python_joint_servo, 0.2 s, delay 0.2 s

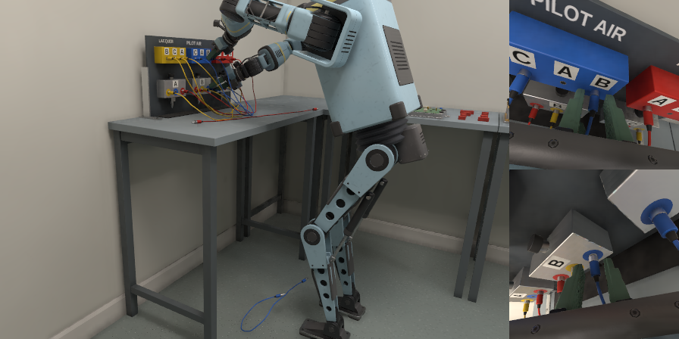R joints 115 24 -116 89 17 -37 -44, 684 -50 957, 81 34 -47, 0 -81 -58, 27. L joints 130 2 -111 73 58 -57 -87, 693 -45 1095, 80 -9 -59, 0 -99 16, 27. Torso joints 445. Base. Camera -444 1465 1107, 49 -83 -28, -86 -52 3
right.servo_j([2.010, 0.413, -2.030, 1.561, 0.305, -0.647, -0.760])
right.gripper.move(0.027)
left.servo_j([2.269, 0.035, -1.929, 1.271, 1.020, -0.999, -1.520])
left.gripper.move(0.027)
torso.move(0.445)
base.move(0.000, 0.000, 0.000)

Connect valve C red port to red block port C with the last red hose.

right.servo_j([2.094, 0.530, -2.029, 1.921, 0.329, -0.914, -0.713])
left.servo_j([2.383, 0.094, -1.917, 1.524, 1.045, -1.202, -1.325])
